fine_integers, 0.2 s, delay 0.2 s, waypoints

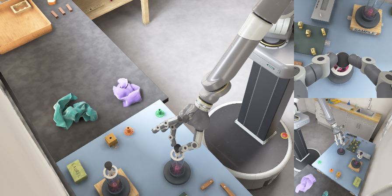R 701 95 1072, 66 3 -75, 8 -100 3, 17, tips 0 -22 174, 30 102 173, 0 19 177, -30 98 175. Base. Camera 1152 559 2192, -35 -51 -79, -77 63 -6
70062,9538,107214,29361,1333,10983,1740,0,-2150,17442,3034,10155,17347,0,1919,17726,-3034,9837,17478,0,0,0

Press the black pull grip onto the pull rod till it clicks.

70062,9538,105214,29389,1377,10585,309,0,319,16334,3034,9755,17547,0,-2042,15643,-3034,9437,17678,-64,0,2
